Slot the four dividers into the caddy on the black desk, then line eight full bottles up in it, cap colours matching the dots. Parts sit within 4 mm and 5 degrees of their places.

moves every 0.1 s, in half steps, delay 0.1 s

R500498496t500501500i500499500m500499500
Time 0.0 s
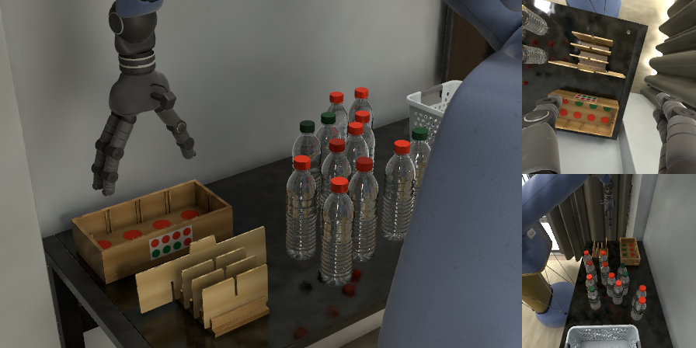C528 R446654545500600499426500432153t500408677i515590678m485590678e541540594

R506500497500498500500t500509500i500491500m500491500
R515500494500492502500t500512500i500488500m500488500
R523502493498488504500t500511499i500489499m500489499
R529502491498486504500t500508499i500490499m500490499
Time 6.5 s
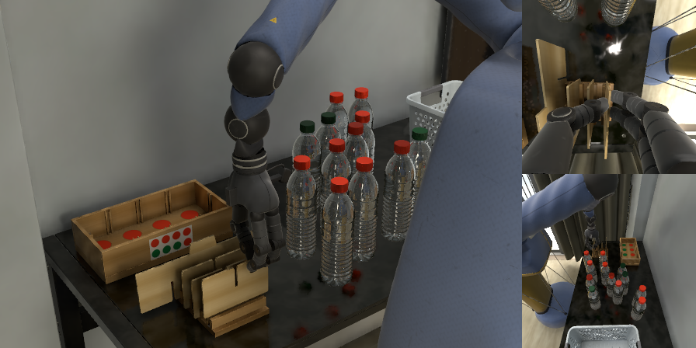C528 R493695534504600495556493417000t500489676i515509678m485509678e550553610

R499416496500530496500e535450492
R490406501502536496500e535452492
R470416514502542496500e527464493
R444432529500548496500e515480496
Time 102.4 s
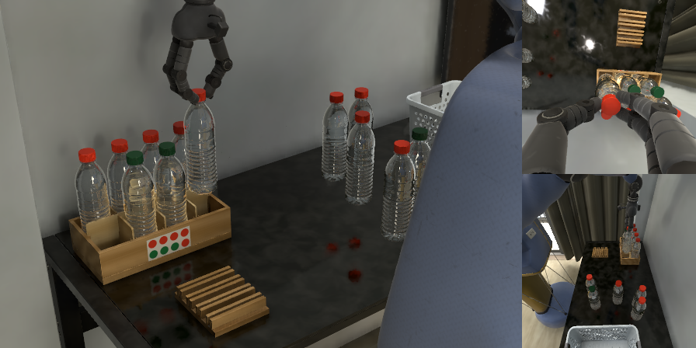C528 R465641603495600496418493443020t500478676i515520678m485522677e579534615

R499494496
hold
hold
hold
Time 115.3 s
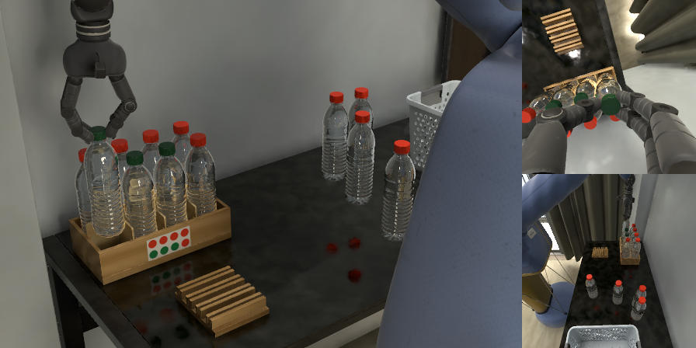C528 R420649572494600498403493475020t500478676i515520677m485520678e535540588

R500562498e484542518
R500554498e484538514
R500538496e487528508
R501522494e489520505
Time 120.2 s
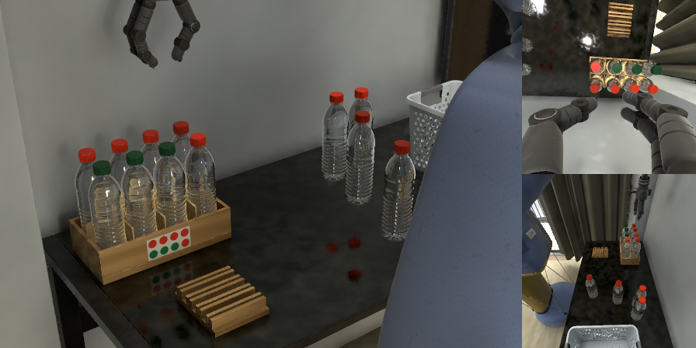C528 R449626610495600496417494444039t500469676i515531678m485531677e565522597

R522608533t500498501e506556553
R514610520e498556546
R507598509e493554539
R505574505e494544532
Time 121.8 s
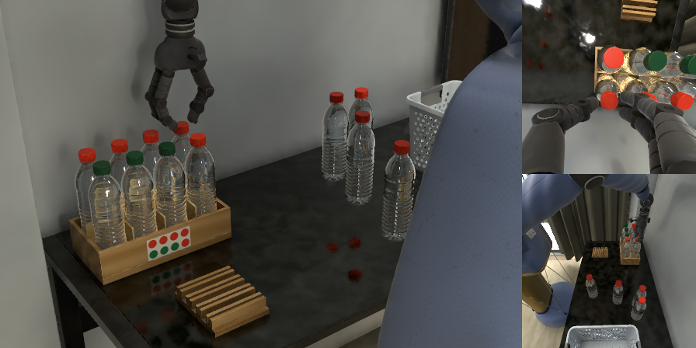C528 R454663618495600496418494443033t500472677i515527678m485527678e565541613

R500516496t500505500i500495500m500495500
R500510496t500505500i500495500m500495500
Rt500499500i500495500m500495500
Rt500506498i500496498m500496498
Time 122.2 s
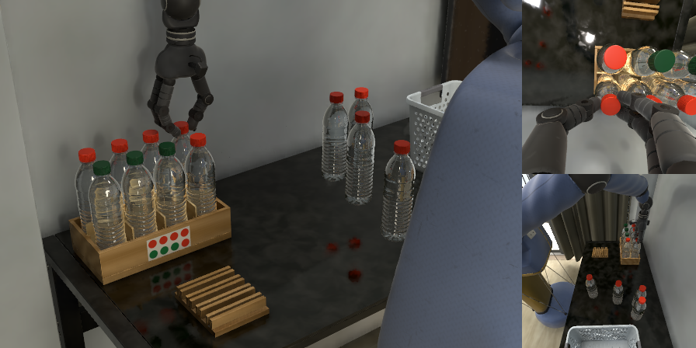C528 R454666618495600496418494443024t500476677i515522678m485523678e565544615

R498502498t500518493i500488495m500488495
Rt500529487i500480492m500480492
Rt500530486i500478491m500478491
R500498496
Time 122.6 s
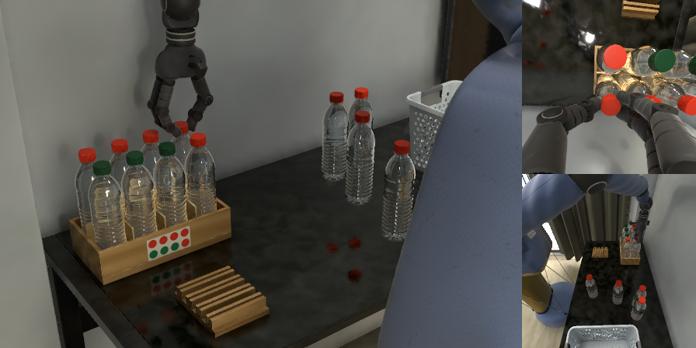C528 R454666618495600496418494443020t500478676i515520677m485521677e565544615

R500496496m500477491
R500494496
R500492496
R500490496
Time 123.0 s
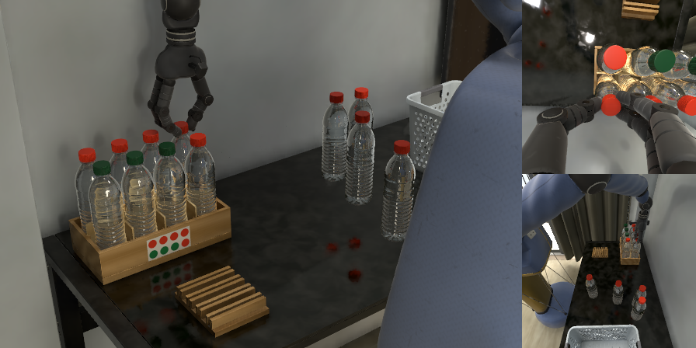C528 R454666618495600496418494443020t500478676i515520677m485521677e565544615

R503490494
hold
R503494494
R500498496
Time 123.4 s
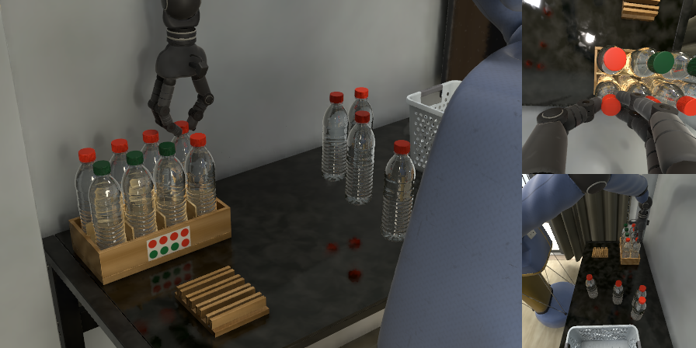C528 R454666618495600496418494443020t500478676i515520677m485521677e566543615

R500500496
R500500496t500521491i500483494m500483494
R500500496t500507497i500494498m500494498
R500500498t500499500i500501500m500501500
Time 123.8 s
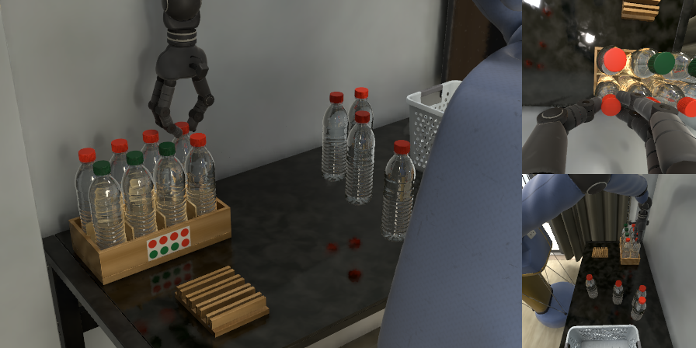C528 R454666618495600496418494443021t500478676i515520677m485522677e566544615

Rt500498500i500502500m500502500
Rt500498500i500503500m500503500
Rt500497500i500504500m500504500
Rt500493500i500508500m500507500
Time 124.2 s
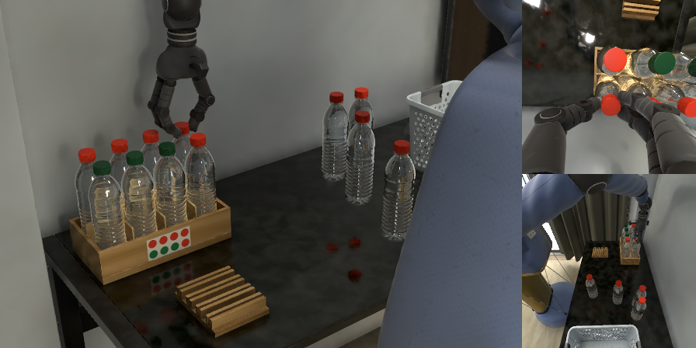C528 R454666618495600496418494443026t500475676i515523677m485524678e565544615

Rt500493500i500509500
R500498496i500505500
R500488496t500493500i500507500m500507500e497494496
R500470496t500486500i500513500m500514500
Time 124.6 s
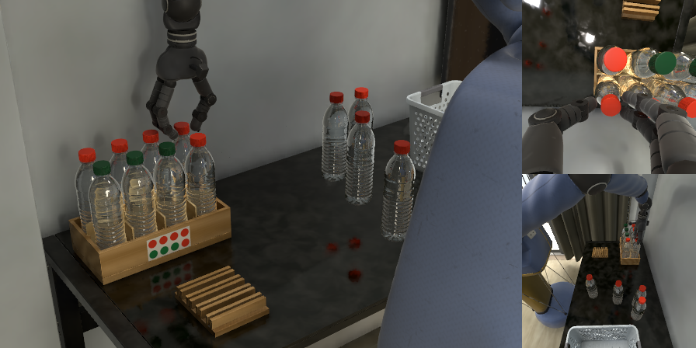C528 R454667618495600496418494443041t500468676i515531678m485531678e565544615

R500446496t500481500i500519500m500519500
R503428494
R514412486502504500500e521458480
R528404471500506500500e535448480
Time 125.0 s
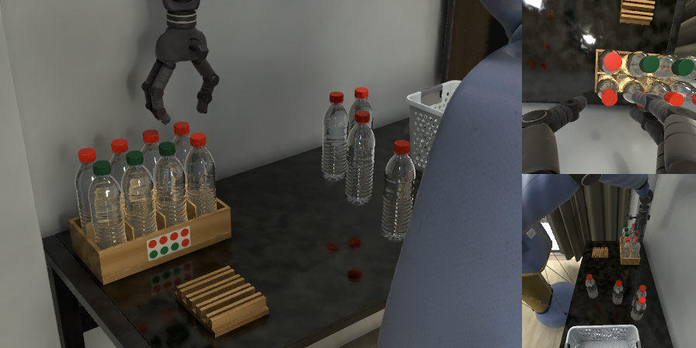C528 R456652617494600497417494444078t500449676i515549678m485549678e569536612

R539410458500506500500
R546430451500506500500
R544452441500502498500t500500501
R539462430498496498500e528474489
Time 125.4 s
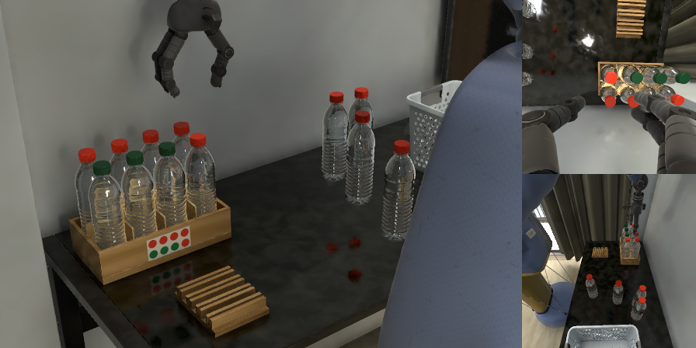C528 R464638609493600497415493447080t500448676i515550678m485550678e578528610

R529468429498494498500
R521474442500494498500
R515482463
hold
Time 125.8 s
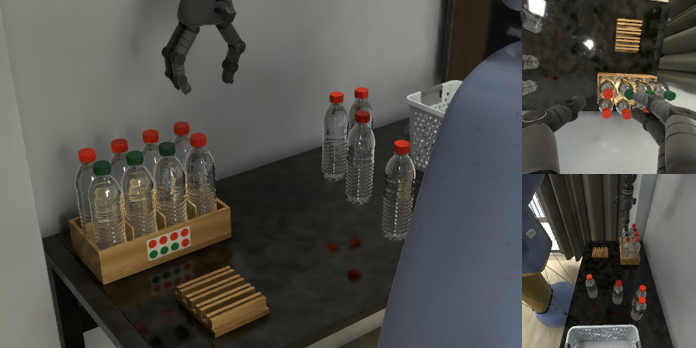C528 R470632596494600498417494444080t500448677i515550678m485550678e584522607

R500498496498498500500
hold
hold
hold
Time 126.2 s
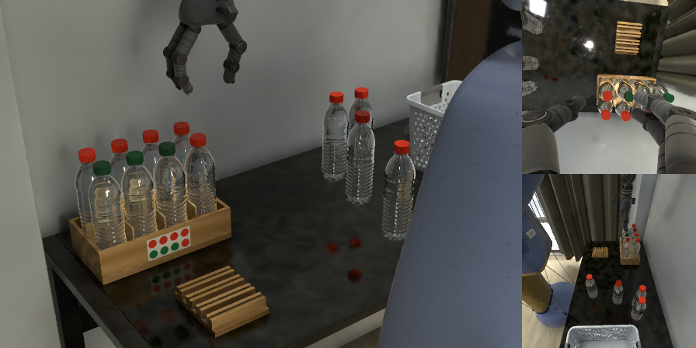C528 R470632595494600497418493444080t500448677i515550678m485550678e585522608

hold
hold
hold
hold
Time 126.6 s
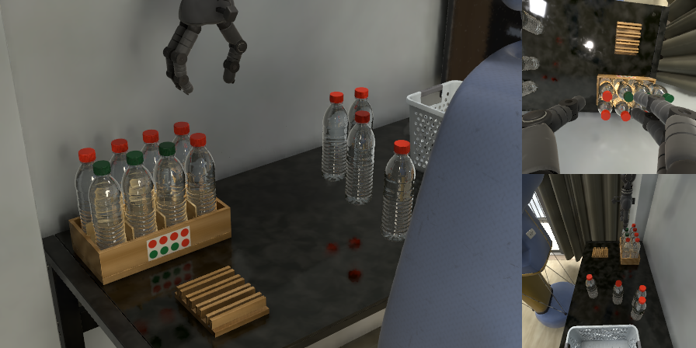C528 R470632595494600497418493443080t500448677i515550678m485550678e585522607

hold
hold
hold
hold
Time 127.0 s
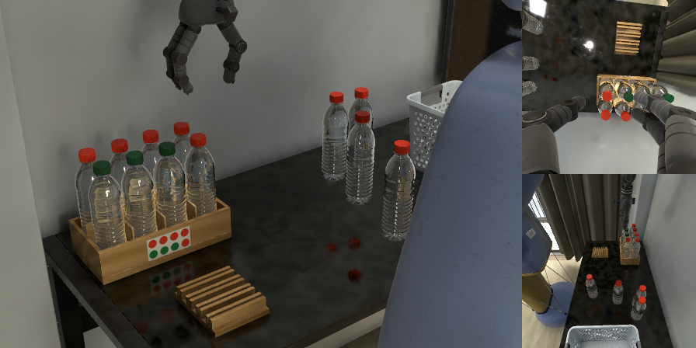C528 R470632595494600496418493443080t500448677i515550678m485550678e585522608

done
